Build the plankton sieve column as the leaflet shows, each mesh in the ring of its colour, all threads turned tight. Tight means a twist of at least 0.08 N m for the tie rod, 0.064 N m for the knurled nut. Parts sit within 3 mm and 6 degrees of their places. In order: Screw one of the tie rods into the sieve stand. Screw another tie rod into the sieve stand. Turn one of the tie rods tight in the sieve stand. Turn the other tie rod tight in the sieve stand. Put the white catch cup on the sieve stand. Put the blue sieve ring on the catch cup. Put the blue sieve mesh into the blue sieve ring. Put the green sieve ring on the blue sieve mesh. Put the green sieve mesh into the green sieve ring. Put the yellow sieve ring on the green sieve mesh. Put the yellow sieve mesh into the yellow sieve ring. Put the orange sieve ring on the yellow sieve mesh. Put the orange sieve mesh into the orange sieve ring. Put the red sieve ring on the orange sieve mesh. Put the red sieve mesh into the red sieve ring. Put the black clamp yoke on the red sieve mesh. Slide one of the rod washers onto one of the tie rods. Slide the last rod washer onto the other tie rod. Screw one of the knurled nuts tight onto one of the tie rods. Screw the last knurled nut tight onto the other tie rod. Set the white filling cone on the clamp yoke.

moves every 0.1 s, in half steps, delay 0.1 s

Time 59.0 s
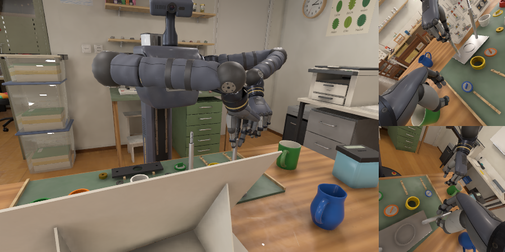C518 R539560400498600499568502573005t515537623i524557625m506557625r490540559l479540554e450508397 L565567444499600500495500600027t515474624i523432625m507432625r490460566l479461560e611498532

R500498500500582498500t501517494l500501498
R500500500500570498500t501515494i498492497m499492496l500501498
R502500498500566498500t501513495i498494497m499493496r499501499e493436513
R502498498500566498500t501512496i499494498m499494497l500501499
R500498498498564500500i499494498r500502499e511444516
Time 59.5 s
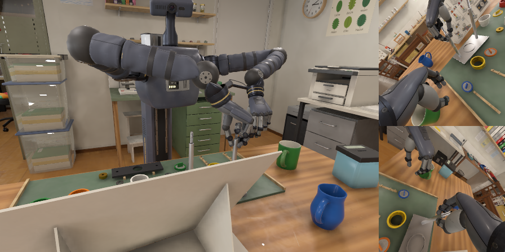C518 R539560400499600500600501498005t515537624i523557625m506557624r490542556l478541551e439489400 L565567445499600500495500600027t515474624i523432625m507432625r490460566l479461560e611498532

R500500498500562502500t501515494i498493497m500494497e513482507
R502500498500570500500e515520495
R500500498498582500500i498492498m500493498e526536491
R501498496498592500500t501518493i499491497m500492497
R503500496498602500500t501519493i498490496
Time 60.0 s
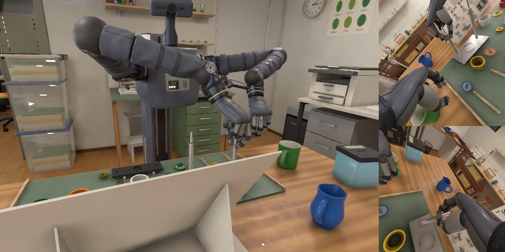C518 R539560401499600500576501434005t515537623i523557625m506556625r490543556l478542551e446490400 L565567444500600500495500600027t515474624i523432625m507432625r490460566l479461560e611499532

R501500496498608500500t501517494i498491497m500493497
R501500496498610500500t501516495i498494498m500495498e595498524
R501500496500610500500t501514495
R499500496500610502500t501513496i499496498m500497498e591502536
R499500496500610502500t501511497i500497499m500498499
